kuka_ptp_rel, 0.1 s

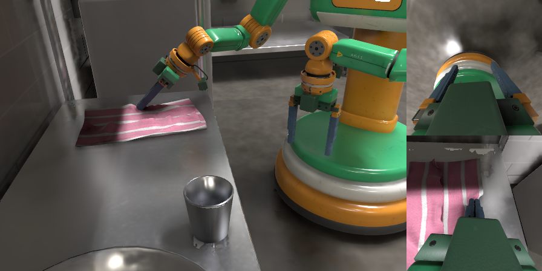R joints -6 29 11 100 -5 -70 52, 369 -448 316, 41 -57 -71, -80 -60 1, 2. L joints 37 1 -83 96 37 -98 88, 224 -40 266, 0 0 -100, 0 -100 0, 80. Torso joints 299. Camera 901 220 682, -66 -57 -49, -63 77 -4

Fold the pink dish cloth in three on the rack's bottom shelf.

R: GRIP(2.6)
